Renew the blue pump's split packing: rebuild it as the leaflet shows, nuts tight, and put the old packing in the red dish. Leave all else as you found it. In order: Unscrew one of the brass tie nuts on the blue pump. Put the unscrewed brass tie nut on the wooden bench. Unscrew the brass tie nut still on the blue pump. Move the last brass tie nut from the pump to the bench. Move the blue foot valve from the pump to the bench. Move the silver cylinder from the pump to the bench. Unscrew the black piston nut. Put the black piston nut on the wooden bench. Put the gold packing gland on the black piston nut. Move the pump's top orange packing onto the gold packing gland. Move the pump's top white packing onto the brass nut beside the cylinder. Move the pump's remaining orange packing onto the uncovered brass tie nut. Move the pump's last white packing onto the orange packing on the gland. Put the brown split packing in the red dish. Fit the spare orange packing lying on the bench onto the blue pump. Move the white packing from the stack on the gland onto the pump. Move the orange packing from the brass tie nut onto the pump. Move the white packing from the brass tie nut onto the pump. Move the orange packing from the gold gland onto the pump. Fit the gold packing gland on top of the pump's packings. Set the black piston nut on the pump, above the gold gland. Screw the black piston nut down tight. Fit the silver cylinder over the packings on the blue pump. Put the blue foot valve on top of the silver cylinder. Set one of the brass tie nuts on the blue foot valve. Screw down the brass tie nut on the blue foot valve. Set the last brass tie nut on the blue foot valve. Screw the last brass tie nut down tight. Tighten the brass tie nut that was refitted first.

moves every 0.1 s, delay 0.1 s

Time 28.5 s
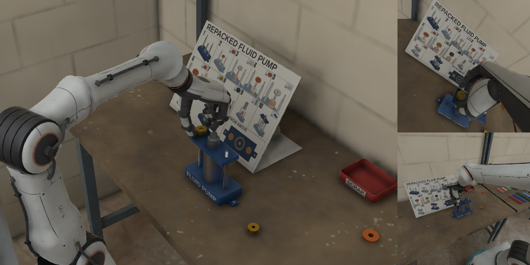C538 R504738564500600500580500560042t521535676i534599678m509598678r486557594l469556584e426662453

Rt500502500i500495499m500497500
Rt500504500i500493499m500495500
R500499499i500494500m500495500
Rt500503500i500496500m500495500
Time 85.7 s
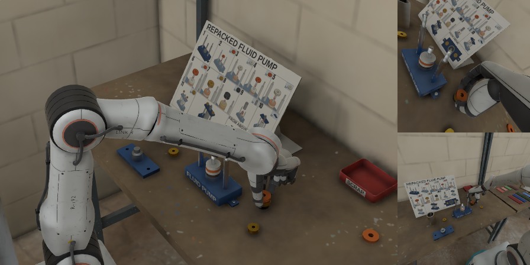C538 R544769532501600502542497591034t521537677i534591678m509593678r485561580l469559573e445662469

Rt500498500i500503500m500503500
Rt500493500i500510500m500507500r500499502l500499502
Rt500493500i500511500m500508500r501495505l501496504
Rr500498508l501498507
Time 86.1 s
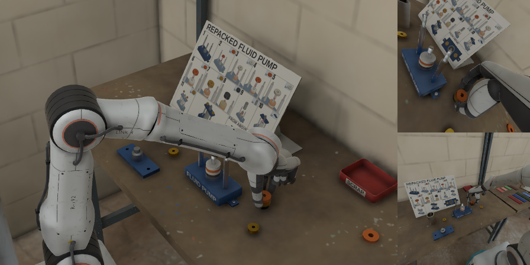C538 R544769532501600502542497591046t521532677i534599678m509599678r486560581l469558574e445662469

Rr500499505l501499504
Rr500500503l501500503
Rr500500503l500500502
Rr500500503l500500502
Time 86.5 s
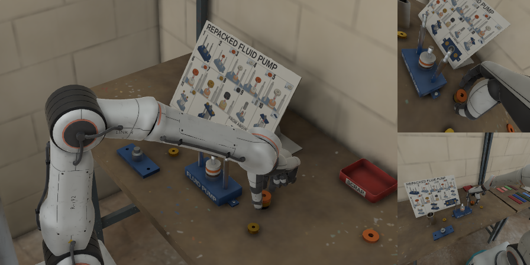C538 R544769532501600502542497591053t521529677i534604678m509603678r486557588l469556579e445662469

Rr500500503l501500502
Rr500500503l501500502
Rr500500503l501500503
R499494500
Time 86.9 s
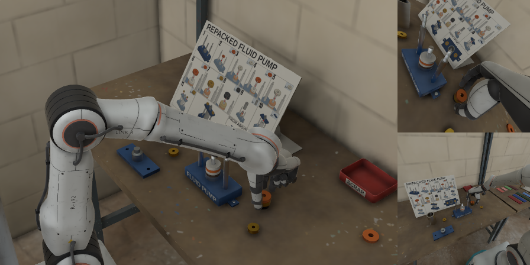C538 R544769532501600502542497591053t521529677i534604678m509603678r486557592l470556582e445662469

R498482500
R496470502
R490459505500498500500
R484454509
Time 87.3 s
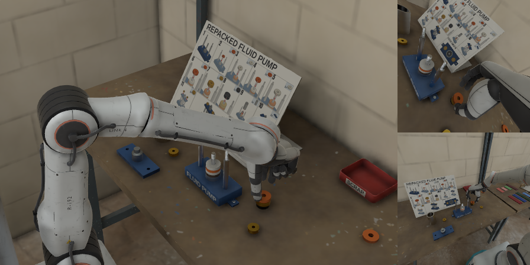C538 R543762533501600503542497591053t521529677i534604678m509603678r486557594l470556584e442661468

R479453512500498500500
R475455514500498501500
R472459516500498501500
R467466519500498501500
